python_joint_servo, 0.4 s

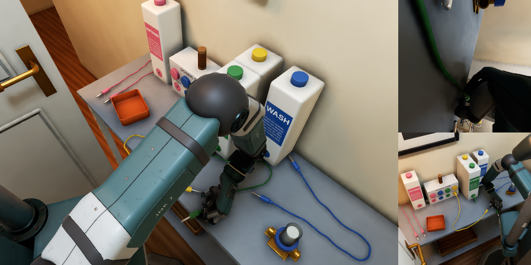R joints -31 63 94 82 117, 310 180 3, -75 17 -64, -23 -97 1, 6, tips 17 31 107, 18 60 108, 6 44 74. Torso joints 705. Base. Camera 234 -94 760, 16 58 -80, 96 -27 -1
arm.servo_j([-0.547, 1.099, 1.639, 1.438, 2.043])
arm.gripper.move(0.006)
arm.move_thumb(0.017, 0.031, 0.107)
arm.move_index(0.018, 0.060, 0.108)
arm.move_middle(0.006, 0.044, 0.074)
torso.move(0.705)
base.move(0.000, 0.000, 0.000)

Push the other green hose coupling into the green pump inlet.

arm.servo_j([-0.547, 1.101, 1.638, 1.439, 2.043])
arm.gripper.move(0.000)
arm.move_thumb(0.018, 0.036, 0.107)
arm.move_index(0.019, 0.052, 0.108)
arm.move_middle(0.006, 0.044, 0.075)
